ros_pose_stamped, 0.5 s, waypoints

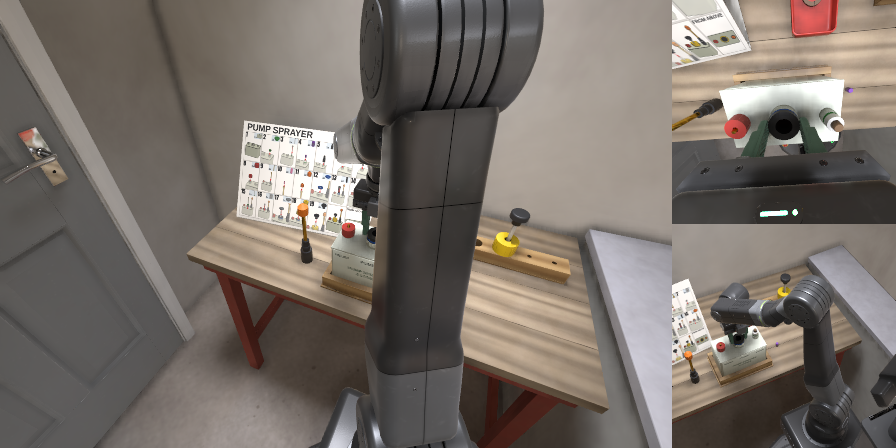R 453 166 172, 0 0 -100, 1 -100 0, 44. Base. Camera -92 34 676, 69 30 -66, 40 -92 0
pose: {position: {x: 0.4526, y: 0.1655, z: 0.1723}, orientation: {x: -1.000, y: -0.003, z: -0.001, w: 0.001}}
gripper: {position: 0.0438}
base: {forward: 0.0000, left: 0.0000, turn_left: 0.000}

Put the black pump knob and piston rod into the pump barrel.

pose: {position: {x: 0.4532, y: 0.1660, z: 0.1698}, orientation: {x: -1.000, y: -0.003, z: -0.001, w: 0.000}}
gripper: {position: 0.0578}
base: {forward: 0.0001, left: 0.0001, turn_left: 0.001}
